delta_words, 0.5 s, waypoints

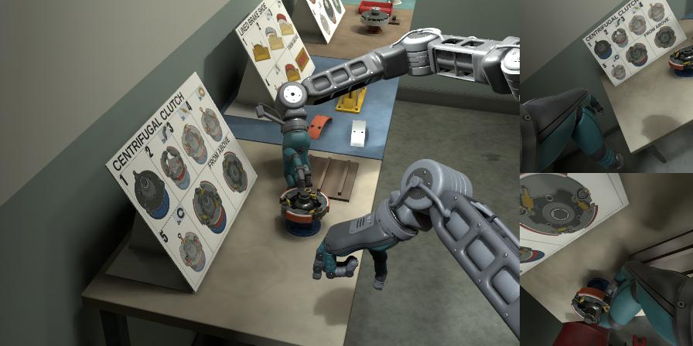R 93 733 1075, 17 8 -98, -1 100 8, 22, tips 15 21 124, 15 73 125, 7 43 74, -10 40 66. L 142 642 686, 0 100 0, 97 0 -24, 56, tips 15 2 124, 15 -95 126, 6 -43 74, -10 -40 66. Base. Camera 802, 0 55 84, 100 -1 0

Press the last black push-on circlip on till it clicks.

R up 1 away 3 tipaway 0 close 1t500500500i500497500m500500499r500500500 L right 0 open 1t500500500m500500500r500500500 B500500500
